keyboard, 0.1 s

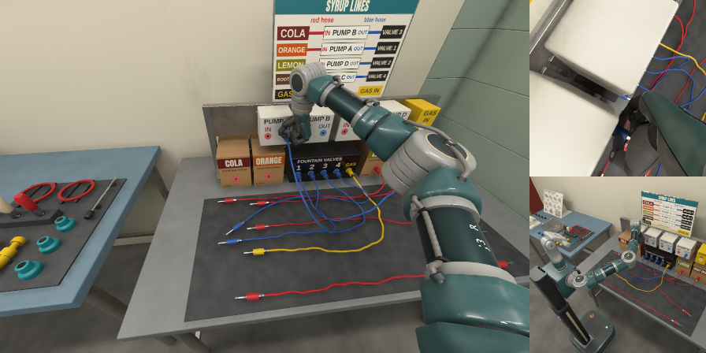R 67 343 590, -63 76 17, 78 62 12, 3, tips 14 34 106, 18 60 109, 6 45 63, -10 43 56, -22 41 51. Base. Head -6 41. Camera 567, 0 66 76, 100 0 0

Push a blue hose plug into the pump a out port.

> s6 x3
